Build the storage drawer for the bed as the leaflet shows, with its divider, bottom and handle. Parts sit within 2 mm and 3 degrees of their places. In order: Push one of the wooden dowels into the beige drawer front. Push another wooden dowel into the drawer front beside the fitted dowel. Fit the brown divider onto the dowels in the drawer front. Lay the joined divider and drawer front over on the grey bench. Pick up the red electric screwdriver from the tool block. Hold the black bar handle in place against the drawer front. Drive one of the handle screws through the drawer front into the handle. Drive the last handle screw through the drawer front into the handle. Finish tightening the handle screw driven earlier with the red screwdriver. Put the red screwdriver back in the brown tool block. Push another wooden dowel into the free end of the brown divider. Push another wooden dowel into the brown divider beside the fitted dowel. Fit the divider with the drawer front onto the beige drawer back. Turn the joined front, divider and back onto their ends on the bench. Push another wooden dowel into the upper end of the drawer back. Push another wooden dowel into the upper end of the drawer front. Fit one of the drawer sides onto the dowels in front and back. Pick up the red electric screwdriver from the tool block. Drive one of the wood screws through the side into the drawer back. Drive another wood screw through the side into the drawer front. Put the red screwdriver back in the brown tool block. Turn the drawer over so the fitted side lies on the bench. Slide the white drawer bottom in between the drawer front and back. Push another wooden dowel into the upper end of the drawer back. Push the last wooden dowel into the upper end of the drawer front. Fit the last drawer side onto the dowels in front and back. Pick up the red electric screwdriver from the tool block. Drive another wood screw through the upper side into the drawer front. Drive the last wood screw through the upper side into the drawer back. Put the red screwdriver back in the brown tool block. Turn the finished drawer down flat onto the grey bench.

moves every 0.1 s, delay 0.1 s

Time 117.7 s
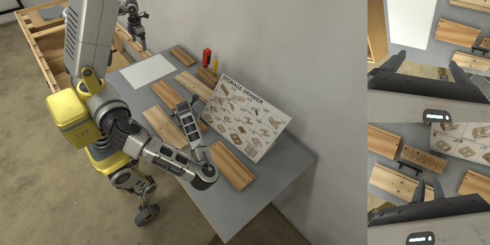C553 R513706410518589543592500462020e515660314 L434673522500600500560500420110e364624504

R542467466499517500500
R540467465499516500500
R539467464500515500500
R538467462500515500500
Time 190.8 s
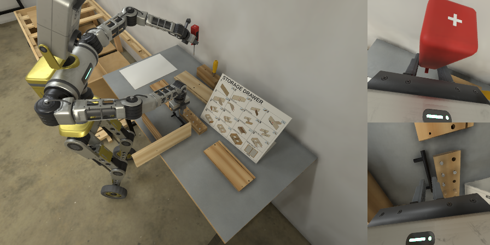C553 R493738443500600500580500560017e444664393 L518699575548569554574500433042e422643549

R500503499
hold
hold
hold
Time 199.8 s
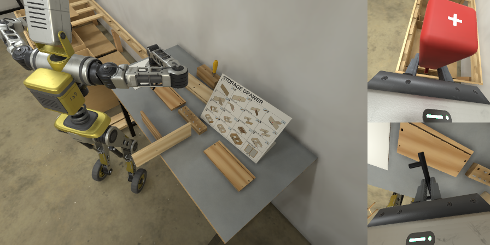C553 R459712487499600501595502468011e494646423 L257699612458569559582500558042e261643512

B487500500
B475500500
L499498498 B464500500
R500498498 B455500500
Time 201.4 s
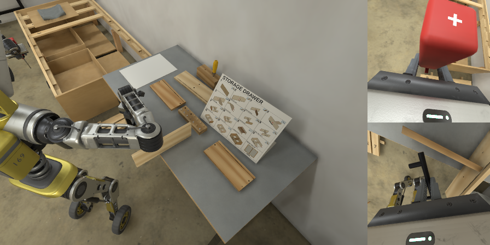C553 R435712406499600502595502468011e470646343 L234699533458569559582500557042e238643433

B486500500
B497500498
B506500490
B514500478
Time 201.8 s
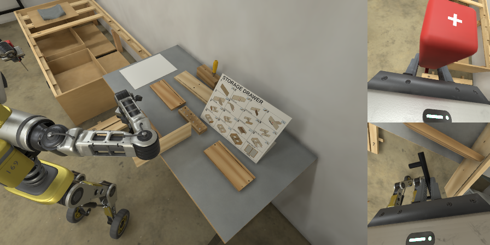C553 R435712403499600501594501467011e469646339 L235699531459569560583500556042e238643432

L502499501 B522499465
R501501500 B529499453
L503499501 B535498442
R501500499 B540498434
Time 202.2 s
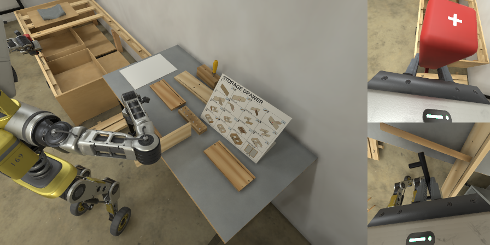C553 R446712400499600502589502455011e470646332 L265699554467569565589500545042e254643455

L502499500 B543497428
B546497424
B547496423
B547497424
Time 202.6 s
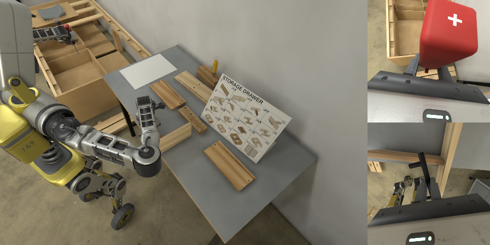C553 R462712393499600502577502436011e471646321 L320699583482569570597500524042e288643489

B544497427
B541497432
B537497439
B531498449
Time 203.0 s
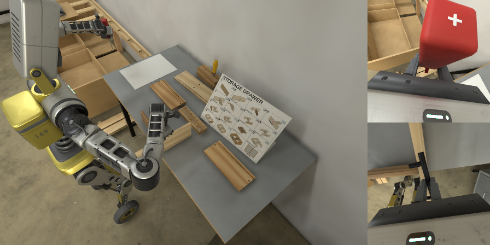C553 R476712383500600502562502422011e470646311 L376699598497569572600500504042e325643513

B524499461
L497498500 B516500473
R499499500 B508500486
R499499501 L496498500
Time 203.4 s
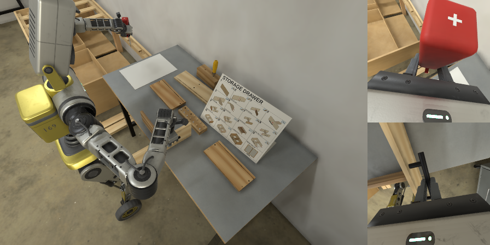C553 R481712378500600502555502417011e469646307 L400699601503569572600500496042e340643520

L497498499
hold
hold
R500501500
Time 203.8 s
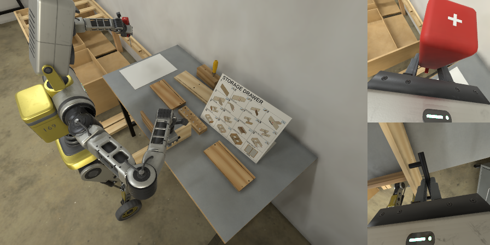C553 R481712378500600502555502417011e469646307 L399699601503569572600500495042e340643520

R500507500
R500516500500499500500
R500529501
R499539502499499500500
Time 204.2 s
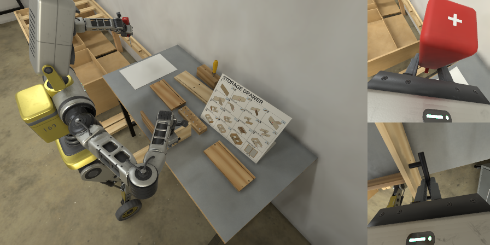C553 R481719378500600502556501417011e470647308 L399699601503569572600500495042e341643520

R499539503499499500500
R498534504500499500500
R496525505
R495517506
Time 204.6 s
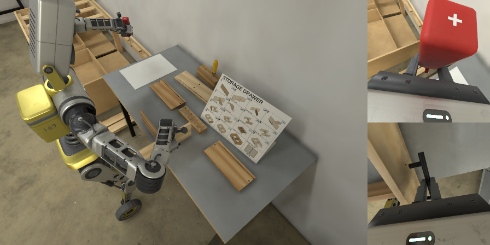C553 R480734380499600501557501418011e474651314 L399699601503569572600500495042e341643520

R497510505
R498506503
hold
hold
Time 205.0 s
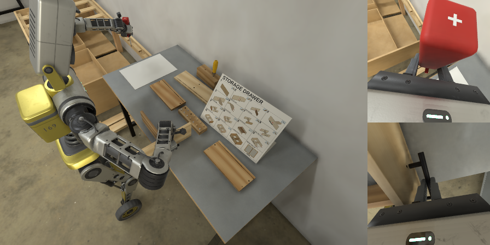C553 R479737382500600501557501418011e476652316 L399699601503569572600500495042e341643520

hold
R500500500
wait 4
R499499501500499500500
hold
R499499501
R500499501
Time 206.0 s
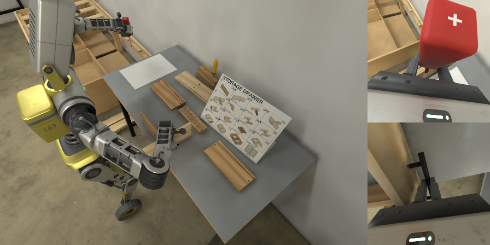C553 R479737382500600501558501418011e476652316 L399699601503569572600500495042e341643520

R500499501
hold
hold
hold
R499500501499500500500
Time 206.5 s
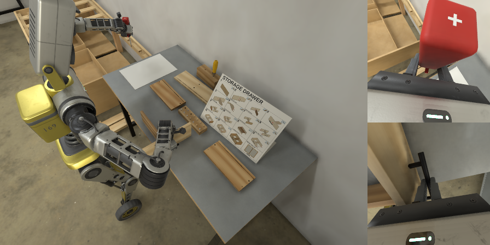C553 R479737382500600501558501418011e476652316 L399699601503569572600500495042e341643520

hold
R499500501
hold
Re502496503
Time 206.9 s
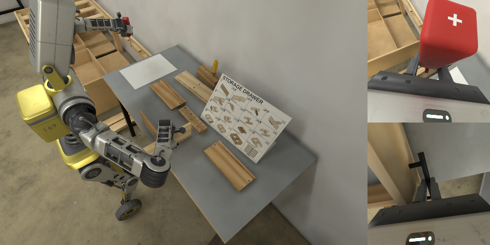C553 R478737383500600500557500418011e477652317 L399699601503569572600500495042e341643520

R500500501
hold
hold
R499500500
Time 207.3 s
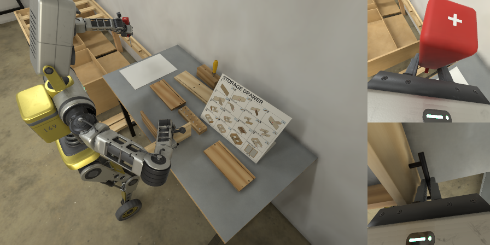C553 R478737383500600500557500418011e477651318 L399699601503569572600500495042e341644520

hold
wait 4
L504499492500501500500
L510500482499503500500
L519500468499506501500
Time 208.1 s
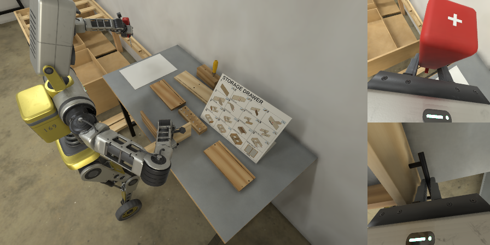C553 R478737383500600500557500418011e477651318 L401699597505569572600500493042e340643520

L526500457498509501500
L531500450498510501500e501494500
L533500447498510501500
L534501446498511501500
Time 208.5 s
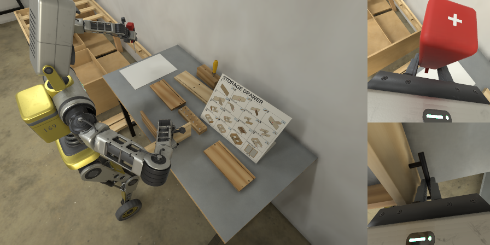C553 R478737383500600500557500418011e477651318 L412699580512571569598501482042e339642520

L533502446497511501500
L533501446498510500500
L534501445498510500500
L533501445498511500500e523494500
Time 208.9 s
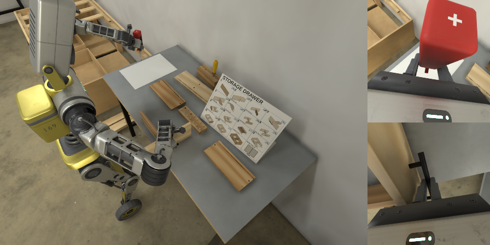C553 R478737383500600500557500418011e477651318 L426700557522573565594501467042e343641520

L533501446499511500500e526493499
L533500446499511500500e529495498
L532501446499511500500e531497497
R500499500 L532500446499511500500e533496495
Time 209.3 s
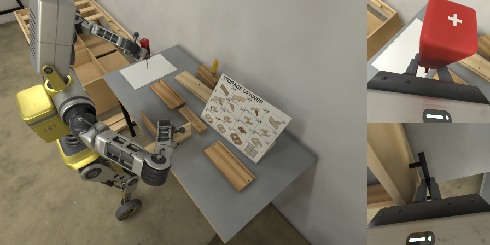C553 R478737383500600500557500418011e477650318 L442701531533575558587501450042e358639519

L533500446500511500500
L533501446500511500500
L533501446500511499500
L533500446500511499500
